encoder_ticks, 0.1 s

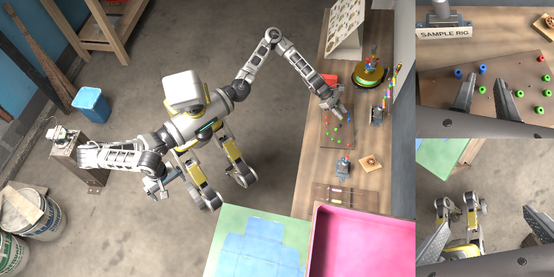R joints -3 131 39 107 -39 103 -141, 298 -272 353, 0 0 -100, 0 -100 0, 110. L joints 63 117 -88 112 -113 23 34, 341 589 62, 66 23 -71, 33 -94 0, 28. Torso joints 264. Base. Camera 863 -241 1388, -52 16 -84, 55 82 -19
2013,3539,2496,3265,1602,3220,449,110,2763,3382,1046,3327,764,2309,2436,28,264,0,0,2048

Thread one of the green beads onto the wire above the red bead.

2013,3539,2496,3265,1602,3220,449,110,2782,3366,1006,3321,697,2301,2493,25,264,0,0,2048
